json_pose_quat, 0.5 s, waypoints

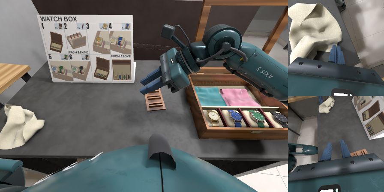R 369 31 177, -5 76 -65, 100 8 3, 28. L 231 553 15, -17 -26 -95, -83 56 -1, 2. Base. Head 6 49. Camera 107 7 431, 66 7 -75, 10 -100 0
{"right": {"position": [0.369, 0.031, 0.177], "rotation": [0.301, -0.611, -0.671, -0.293], "gripper": 0.028}, "left": {"position": [0.231, 0.553, 0.015], "rotation": [0.135, 0.463, -0.873, 0.076], "gripper": 0.002}, "base": [0.000, 0.000, 0.000], "head": [0.100, 0.851]}

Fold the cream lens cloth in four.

{"left": {"position": [0.234, 0.549, 0.038], "rotation": [0.124, 0.477, -0.868, 0.063]}, "head": [0.101, 0.851]}
